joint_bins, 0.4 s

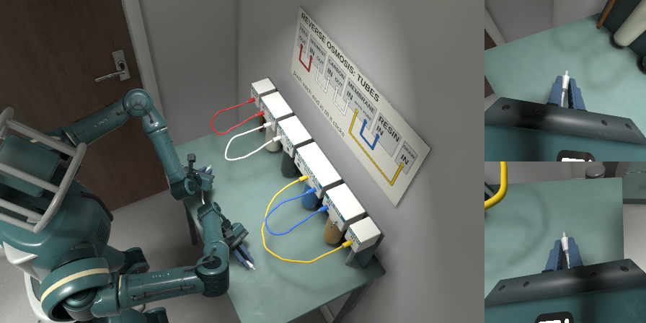R joints 86 17 -118 89 -124 106 147, 500 -211 18, 29 -74 -60, -93 -36 0, 12. L joints 100 11 -130 102 -125 91 143, 513 152 52, 59 54 -60, 68 -74 0, 12. Torso joints 398. Base. Camera 245 -683 1339, 26 52 -82, 90 -44 0

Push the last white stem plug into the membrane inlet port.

132 130 128 133 128 129 125 0 127 130 133 127 126 130 123 0 129 128 128 128
